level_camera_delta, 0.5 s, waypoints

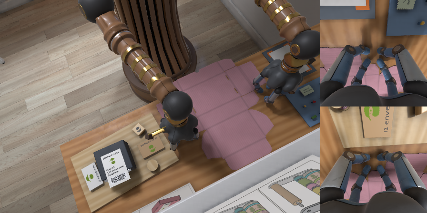R 20 782 157, 3 100 -8, 35 6 94, 35, tips 0 -28 179, 27 0 178, 1 27 178, -27 0 179. L 398 781 332, 4 100 -8, 94 -6 -35, 35, tips 0 28 179, 27 0 179, 0 -27 179, -28 0 179. Base. Camera 1601, -7 94 34, 100 7 0

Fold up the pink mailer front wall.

R488501525500500500502t500500500i502500502m500502502r499500500 L487500526500500500502t500500500i500500501m500498501r499500500 B500500500
